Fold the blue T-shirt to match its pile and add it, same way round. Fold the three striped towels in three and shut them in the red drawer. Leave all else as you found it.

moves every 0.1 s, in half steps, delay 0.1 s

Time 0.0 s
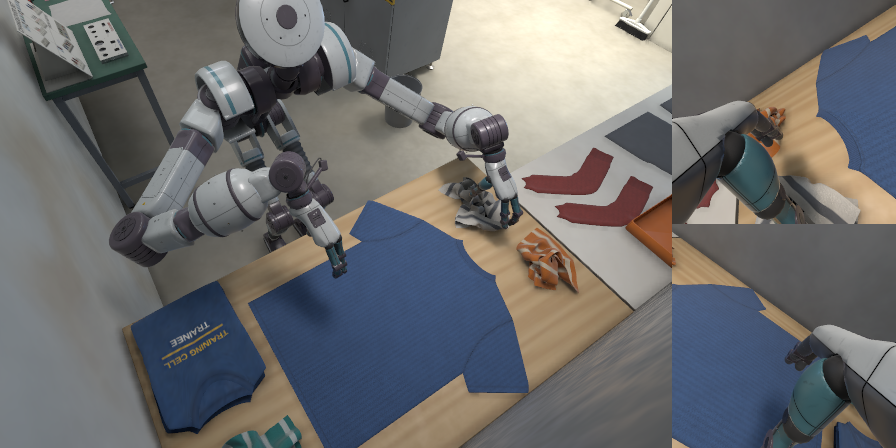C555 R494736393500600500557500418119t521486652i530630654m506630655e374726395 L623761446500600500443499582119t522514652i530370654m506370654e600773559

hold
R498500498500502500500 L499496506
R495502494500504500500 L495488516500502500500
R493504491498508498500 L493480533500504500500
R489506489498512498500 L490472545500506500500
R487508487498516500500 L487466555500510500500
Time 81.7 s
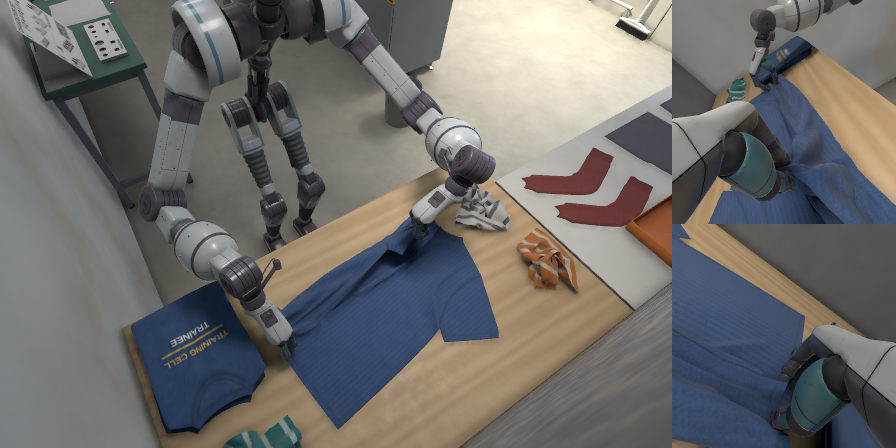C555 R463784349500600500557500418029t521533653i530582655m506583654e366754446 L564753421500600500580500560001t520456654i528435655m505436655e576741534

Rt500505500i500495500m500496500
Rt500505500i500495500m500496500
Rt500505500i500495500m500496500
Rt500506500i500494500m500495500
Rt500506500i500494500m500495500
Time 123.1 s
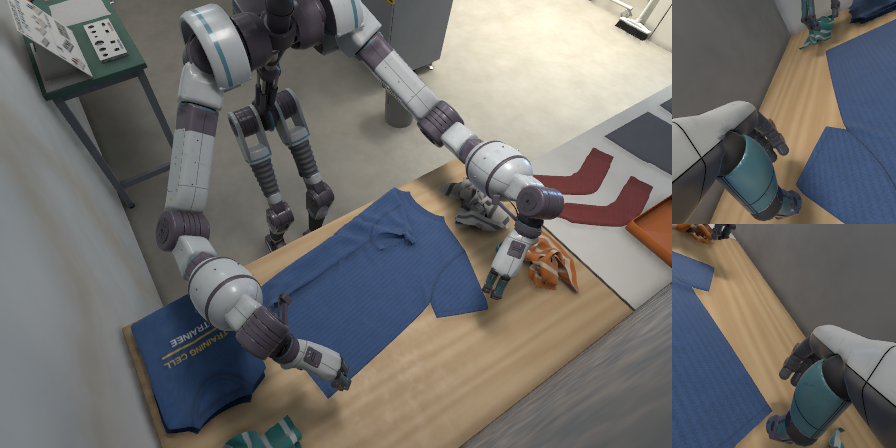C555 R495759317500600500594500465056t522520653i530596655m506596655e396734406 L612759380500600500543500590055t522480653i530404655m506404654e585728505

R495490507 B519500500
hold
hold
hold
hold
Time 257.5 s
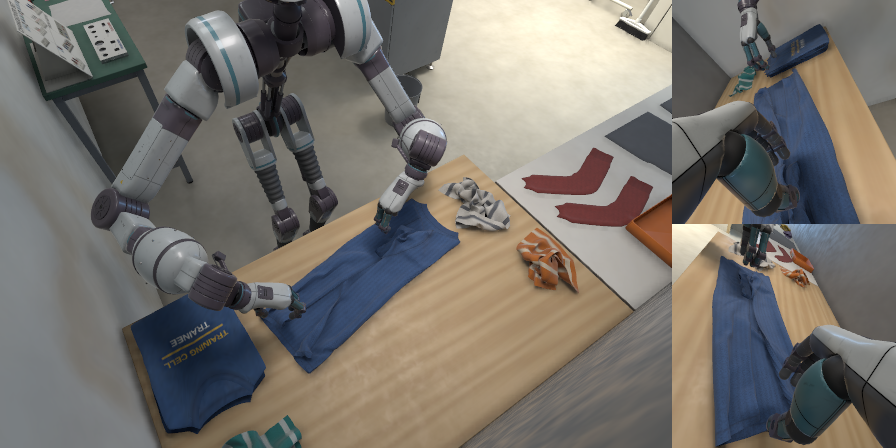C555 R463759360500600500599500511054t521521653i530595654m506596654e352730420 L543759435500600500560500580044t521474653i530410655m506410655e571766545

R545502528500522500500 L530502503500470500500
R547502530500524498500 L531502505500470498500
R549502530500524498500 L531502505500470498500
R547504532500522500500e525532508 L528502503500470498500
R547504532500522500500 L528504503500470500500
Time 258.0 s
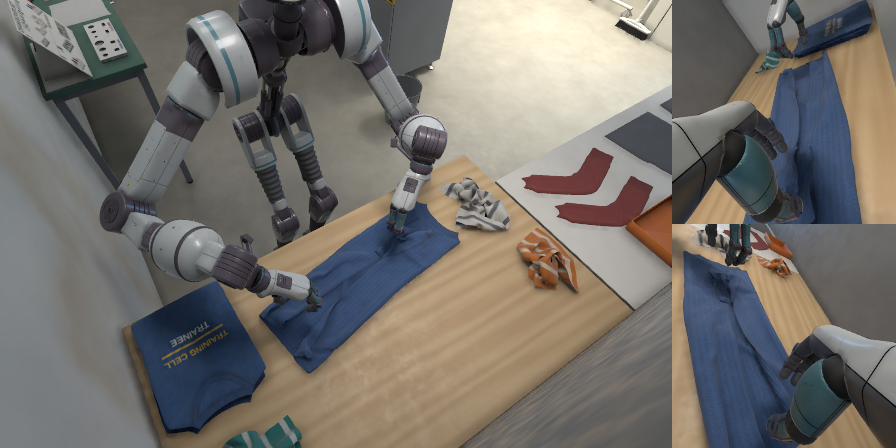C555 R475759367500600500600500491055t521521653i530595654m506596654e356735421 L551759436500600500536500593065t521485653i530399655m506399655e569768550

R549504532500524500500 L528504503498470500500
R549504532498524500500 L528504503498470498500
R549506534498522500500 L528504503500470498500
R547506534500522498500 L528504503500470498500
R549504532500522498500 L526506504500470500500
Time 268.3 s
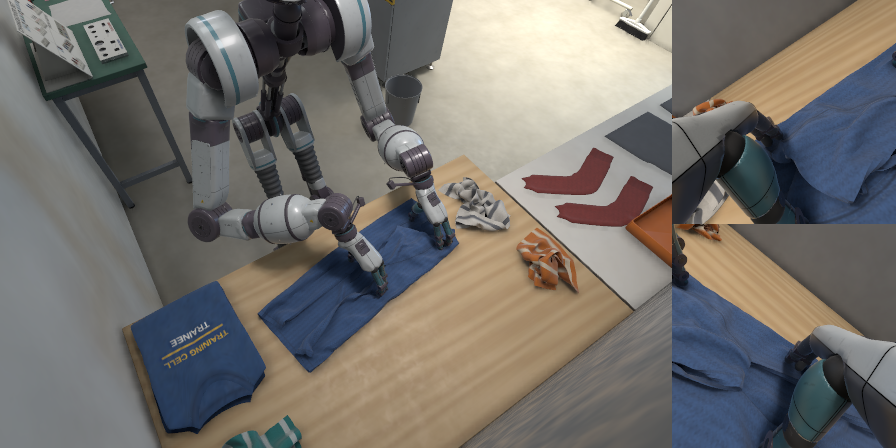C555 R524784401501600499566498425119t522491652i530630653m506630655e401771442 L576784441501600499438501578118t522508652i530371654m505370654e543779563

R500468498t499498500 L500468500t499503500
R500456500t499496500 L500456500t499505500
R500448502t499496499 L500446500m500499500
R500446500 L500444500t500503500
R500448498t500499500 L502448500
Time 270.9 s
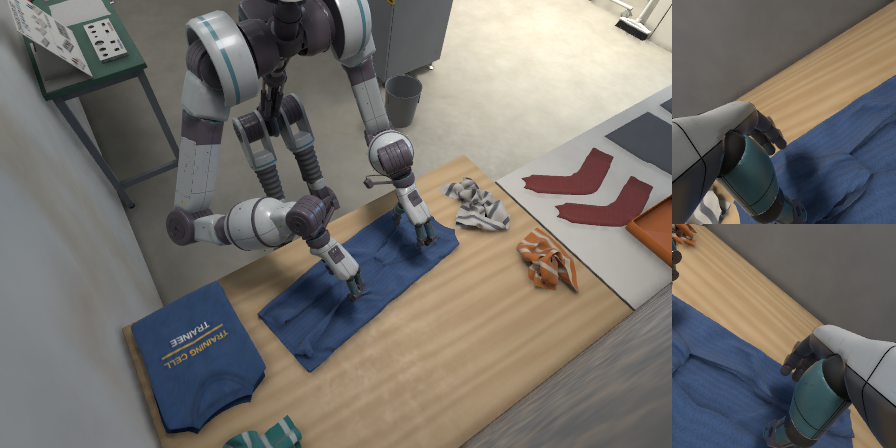C555 R505766384501600499567498426069t522514653i530601655m506604654e388762432 L557766426501600499437502577084t522494654i530390655m506389654e545778539

R469528471 L467526473i500497500e503498494
R476536478 L476534482500498500500e518494504
R485534485 L487536487e513496511
R491530493 L491532493e499502510
R493522495 L493524495e493504509
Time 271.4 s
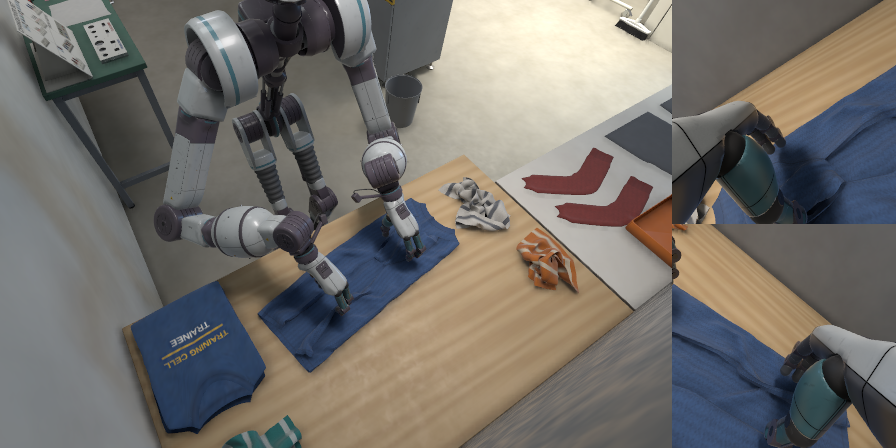C555 R498773377501600499568499426070t521513653i530603655m506603654e379760434 L549773420502600499435502576088t522496653i530387655m506387654e547777538

R496512498 L496510498498498500500e496502504
Le498500502
hold
R502498500 L502500500
hold
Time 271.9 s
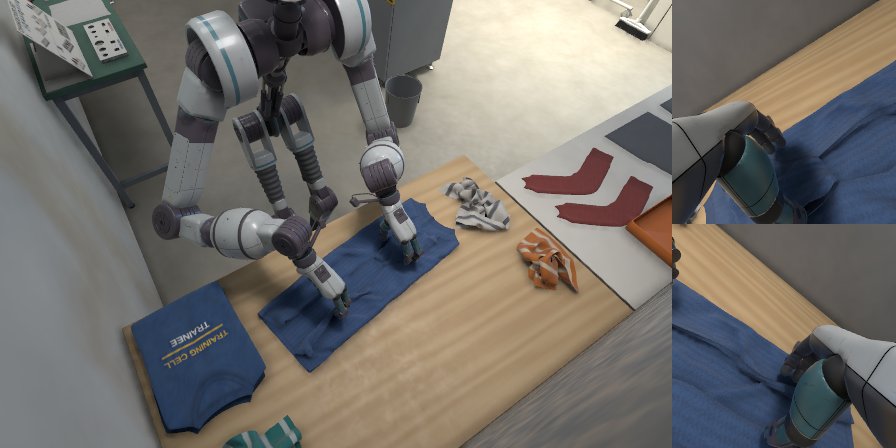C555 R497776377501600499568499426070t521513653i530603655m506603654e378760435 L548776419501600499435502576088t522496653i530387655m506387654e546778539

hold
R500502500 L500502500
R500506500 L500506500
R500512500 L500512500
R500516500 L500516500
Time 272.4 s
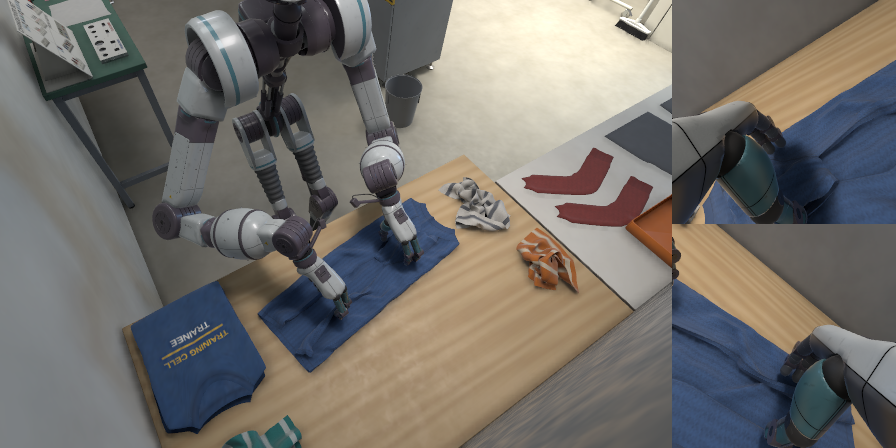C555 R497777377501600499568499426070t521513653i530603655m506603654e378761435 L548777419501600498435502576088t522496653i530387655m506387654e546778540

R500520500 L500520500
R500522500 L500522500
R500522500 L500524500
R500520500 L500522500
R500516500 L500516500
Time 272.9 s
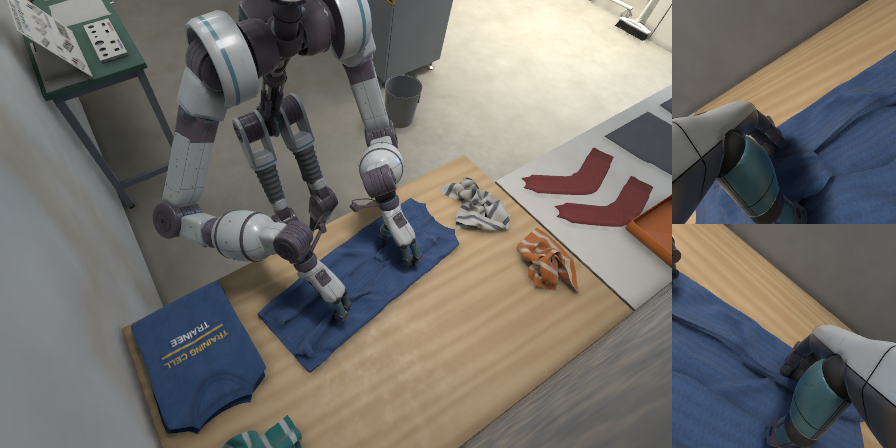C555 R497782377501600499568499426070t521513653i530603655m506603654e377762437 L548783419501600499435502576088t522496653i530387655m506387654e545778542

R500512500 L500512500
R500508500 L500508500
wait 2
Rm500500501
hold
Rt500497500i500502500m500502501 L500504500t500502500i500499500m500499500
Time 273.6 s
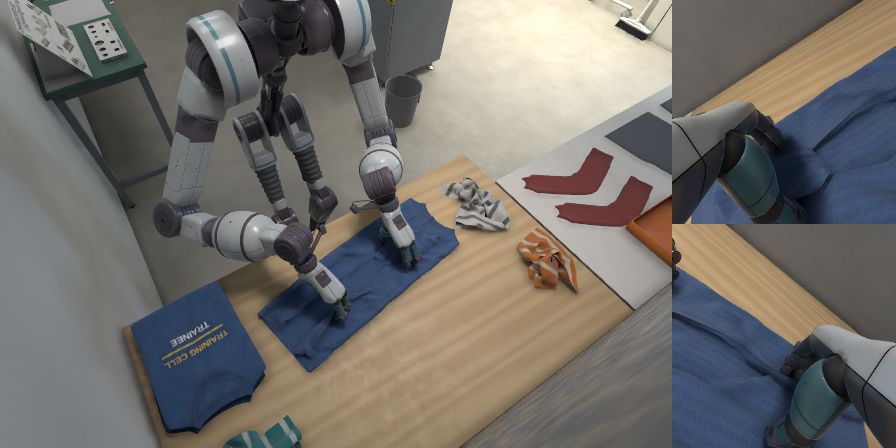C555 R497784377501600499568498426070t521513653i530603655m506604655e377762438 L548784419501600499435502576089t522496653i530387655m506387654e544779543

Rt500493500i500506500m500506500 Lt500506500i500495500m500495500
Rt500488500i499511500m500511500 Lt500511500i500492500m500490500
Rt501484499i499515499m500515499 Lt500515499i500492500m500485500
Rt501481499i500517499m500518499 Lt500517497i500490500m500483500
Rt501481498i500518498m500519499 Lt500516495i500491499m500484499
Rt501483497i500516497m500520499 Lt500513495i500494499m500495500
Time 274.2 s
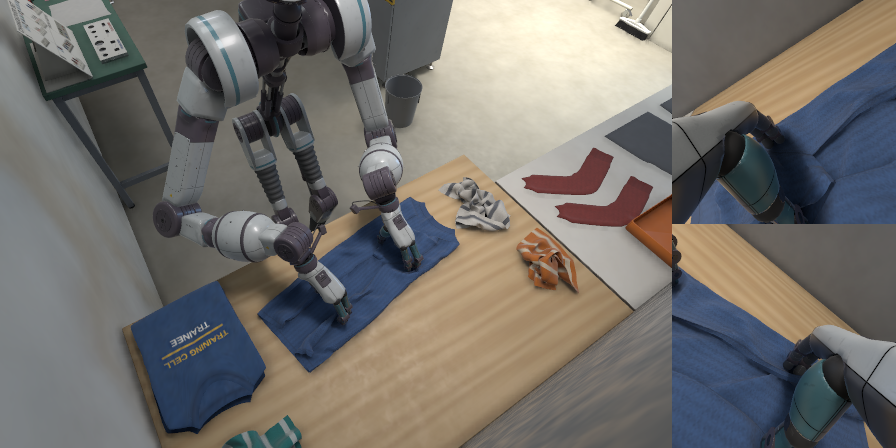C555 R497784377501600499568498426101t521497653i529620654m506618654e377762439 L548784419501600499435502576116t521510653i530376655m506372655e544779543

Rt501485494i500510497m500519498 Lm500502500
Rt500490495i501500500m500515498 Lt501501499m500505500
Rt500498499i501496502m500508499 Lt501497501
Rt499508504i500495502m500501500 Lt500494503
Rt499509504m500497500 Lt499494503
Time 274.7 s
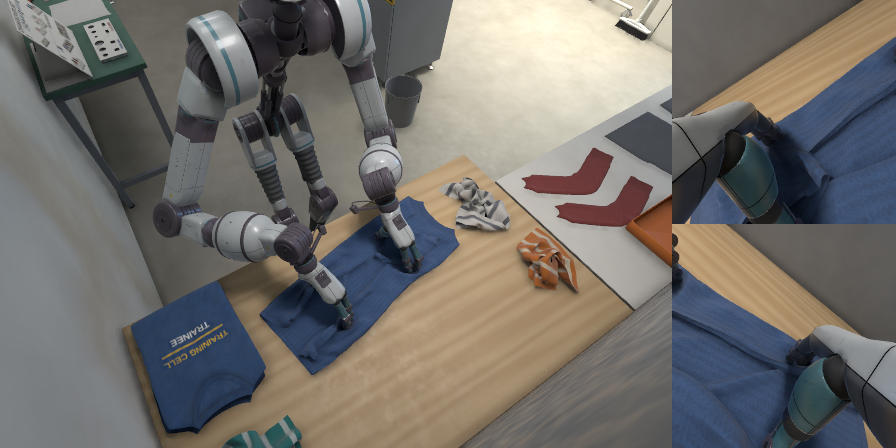C555 R497784377501600499568498426119t522476647i530633652m506642652e377762439 L548785419501600498435502576119t522520649i530370654m506369654e544779544

Rt499507503m500494501
Rm500493501 Lt500495502
Rt500503501m500493502
Rm500493501 Lt500496501
Rm500494501
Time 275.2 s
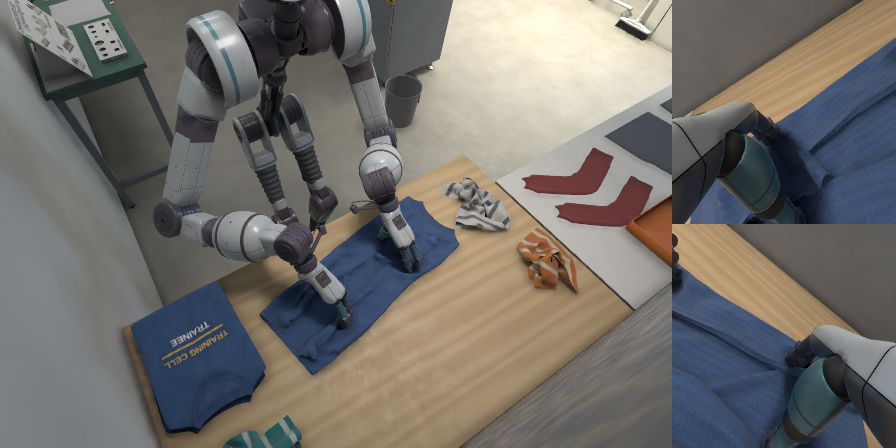C555 R497784377501600499568499426119t521485652i530630653m506636653e377762439 L548785419501600498435502576119t521515652i530370654m506369654e544779543

Rm500494501
hold
Rm500496501
Rm500496501
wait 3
Lt500499500
hold
Lt500499500
Lt500502499
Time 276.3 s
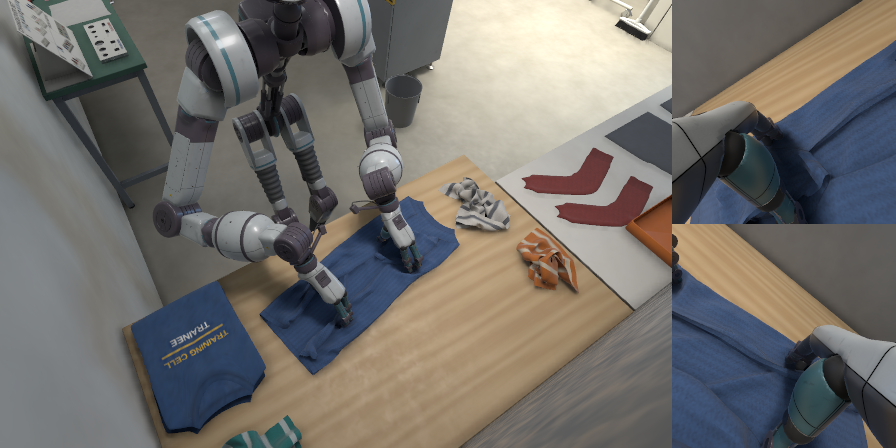C555 R497784377501600498568498426119t521486652i530630653m506630654e377762439 L548785419501600499435502576119t521513651i530370654m506369654e544779543

R500496500 L500494500t500504499
R500482500m500498501 L500480500t499505498
R500462500 L500460500t499504499
R500446500t500499500m500501500 L500444500t500499501
R494438499m500502499 L500436498502508500500t500497502e523486466
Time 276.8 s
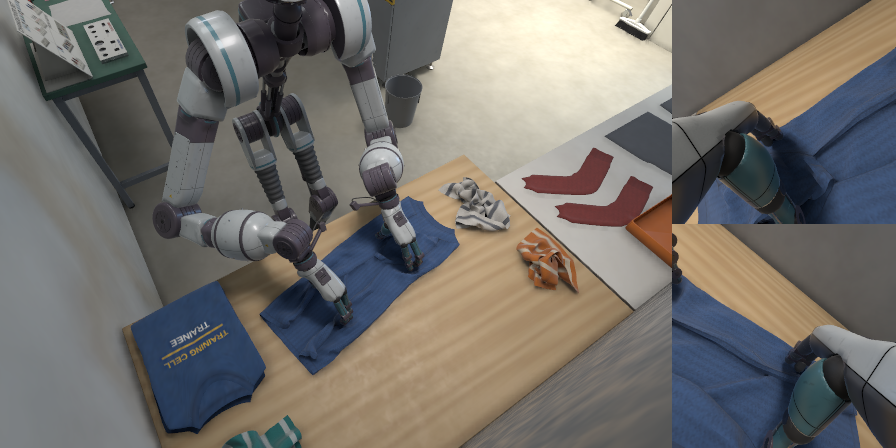C555 R497779377501600499568498426119t521487652i530630653m506628655e377761437 L548779419501600498435502576119t521518650i530370654m506369654e544778542

R484438495500498500500 L500434496502518500500e537482466
R467442491502496500500 L499436490502526502500t500498501
R449450489 L499444488502528502500t500499500
R434458486502498502500 L496450482502526502500
R426468485 L496460482502524502500
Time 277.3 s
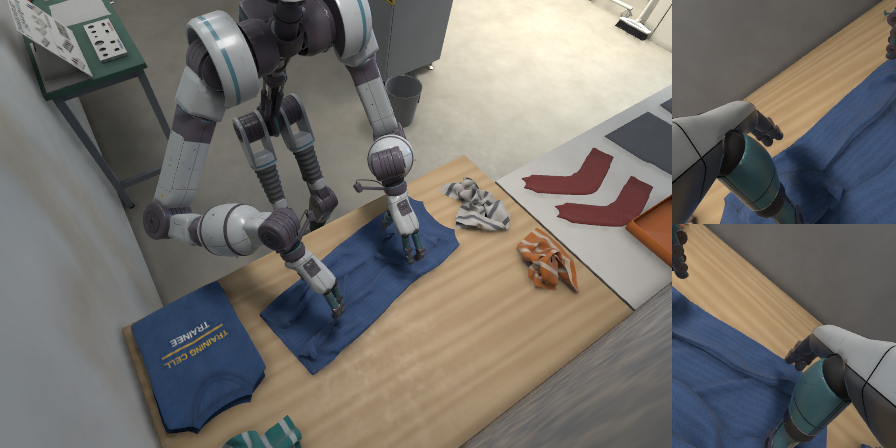C555 R489764375501600499569499428119t522486652i530630653m506630654e373756432 L548763417501600499450501587119t521514652i530370654m506369654e552774533

R428476485 L496472482500520502500
R432486484502498500500 L497480484500516500500
R445490487 L497486486500514500500
R457494490 L499492488500510500500
R475498494500500502500 L499496492500506502500
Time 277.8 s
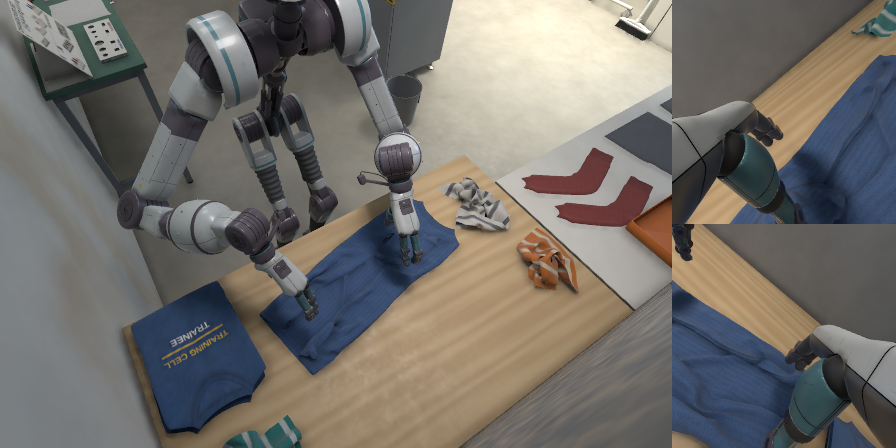C555 R472759371501600500570499429119t521486652i530630653m506630654e357747433 L547756413500600500465500594119t521514652i530370654m506369654e557770527

R490500497
L500500500500500500500
R500500500
Rt500502501i500498501m500499500 Lt500496502i500503501m500501501
R498500500500496500500t500505501i500493501m500496500 L497500492500502500500t500493502i500506501m500505500
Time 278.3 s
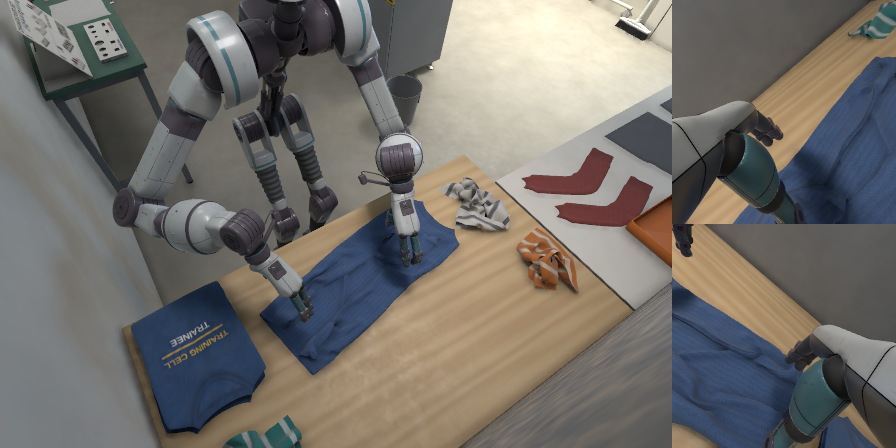C555 R469759371500600500570500429119t521486652i530630653m506630654e354745434 L547756412500600500467500594119t521514652i530370654m506369654e558770526

R496502498500492500500t500508501i500490501m500493500 L492500481500506500500t500490501i500509501m500508500
R492502497500488500500t500510501i500489500m500490500 L483500465500512500500t500489501i500510500m500510500
R490504497500484500500t500510500m500489500 L475502452500516500500t500491500i500510500m500510500
R487504495500478500500t500511500i500495499m500489500 L472500440500518500500t500494500i500510500m500511500e520474458
R486506495500474500500t500511500i500493500m500489500 L468500435500522500500i500510500m500511500e538462454
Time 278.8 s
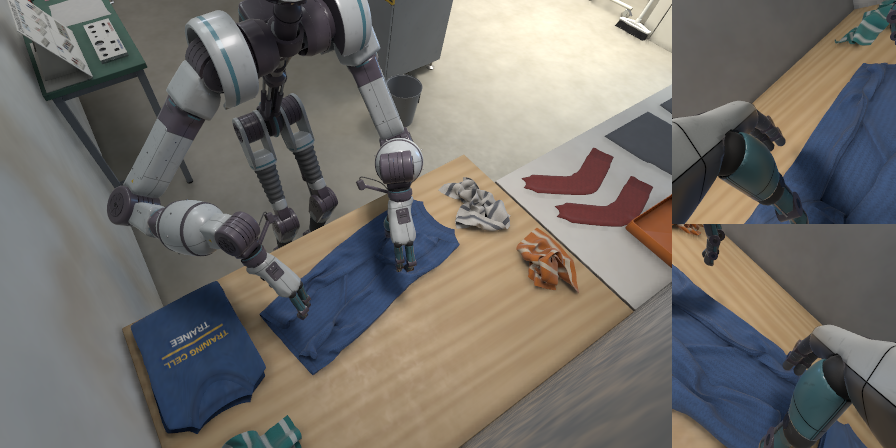C555 R468759370500600500577500437096t522500653i529616655m506617654e352743434 L543756404500600500476500597094t521498656i530385655m506382654e557768520

R486504495500474498500t500511500i500490500m500489500 L468500431500524500500t500513498i500510500m500511500e527464449
R486506495502474498500t500511500i500489500m500489500 L466502431498524502500i500511500m500511500e513470449
R486506495502472500500t500511500i500489500m500489500 L462498431498526502500i500511500m500511500e525460449
R486506495500472500500t500510500i500490500m500489500 L462498431498526500500i500505500m500511500e533452449
R486506495500472500500t500502500i500498500m500499500 L464500433498526502500i500504500m500505500e535446449
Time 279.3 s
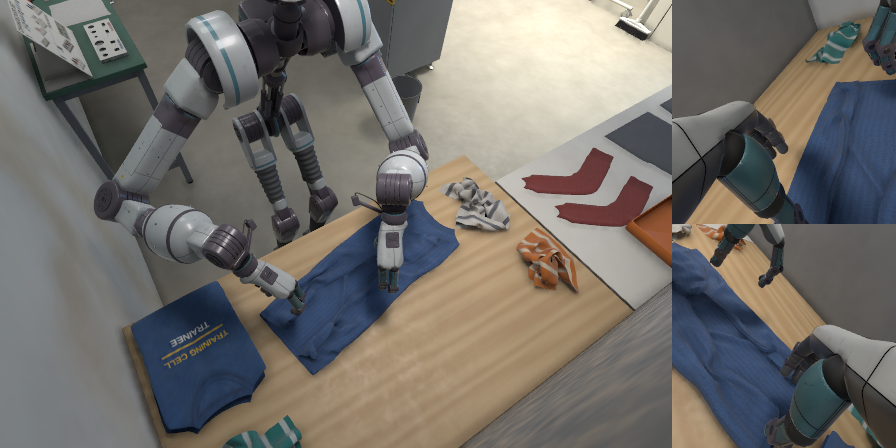C555 R464760369500600500591500458063t521517653i529600655m506600654e346736433 L533756386501600501498499600089t521510653i530402655m506400654e564758506

R486508497502470500500t501511499i500492499m500497499 L462502435498526502500t500499500i500501500m500499500e517456448
R488506497502470500500t500499500i500497500m500498500 L460500437498526502500t500491502i500506499m500500499e497466448
R488508497500470498500t500501500 L456500438498526502500t500498500i500502500m500502500
R488508497500472498500t500507499i500495500m500497500 L456498440498526502500t500497500
R490510497502472500500t499500500i501500500m500499500 L457500444498526502500t500496499
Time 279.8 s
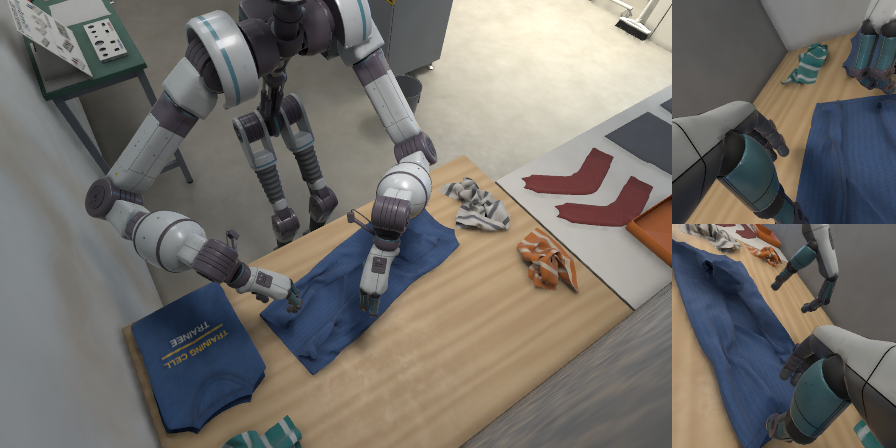C555 R460762368500600499599500484053t522521653i529594655m506595654e343731431 L523756368500600501522499598080t521505654i530407655m506404654e567747492

R492508499502470500500t500499500 L455500448498524500500t500492500m500501500
R492508499500470500500i500503500 L455502448498522500500t500490500
R492508499500472500500 L455504450498522500500t500490500
R492510499500472500500 L455510452500522502500t500489500
R492510499500470500500 L455514452500520500500t500489500
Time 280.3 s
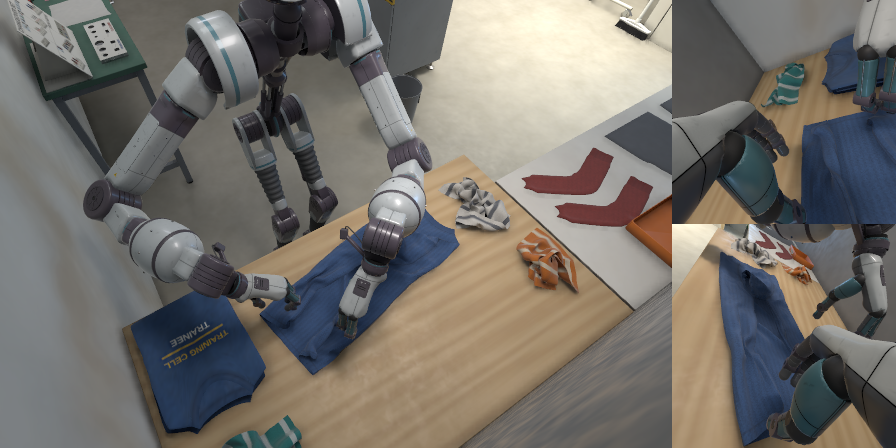C555 R458765368500600500599500511052t522522653i530594654m506594654e344729427 L511757355500600501542499591067t522493654i530406655m506405654e560740478

R494512499500470502500 L457520452498518500500t500489500e472474460
R494512499502472502500 L456524456498518500500t500497500i500502500m500501500e490460461
R494512501502472500500 L458526458498520500500t500488499i500509499m500505499e502446460
R494512501500470500500 L458528458498520502500t500499500i500499500m500501500e500442458
R496512500500470500500 L458530460498520502500t500497500i500497500m500499500e492442457
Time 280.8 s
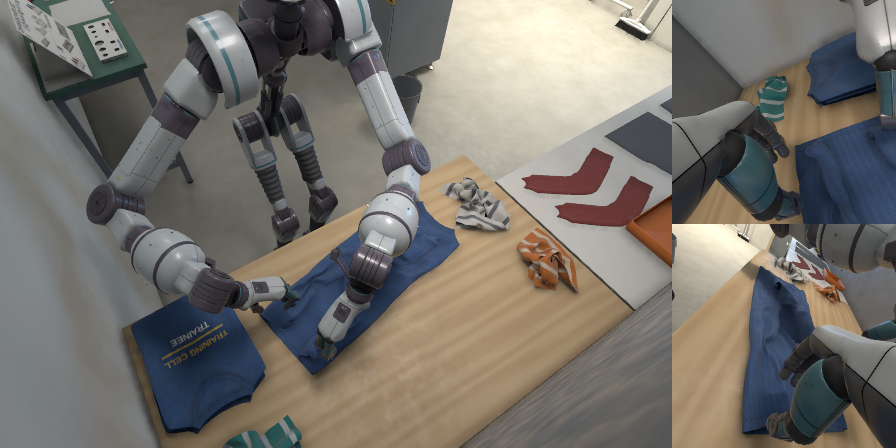C555 R456768368501600500593499537052t522522653i530594654m506594654e348729424 L499763343501600501558499581049t522479653i530411654m506408654e555730467

R496512498500472500500 L458530464498518502500e484450459
R496512498500476502500 L463528467498516502500e477458464
R496510500500480502500 L470526475500514500500e475468470
R498506500500484500500 L478518482500510500500e480476478
R500506502500490500500 L485512491e487488489
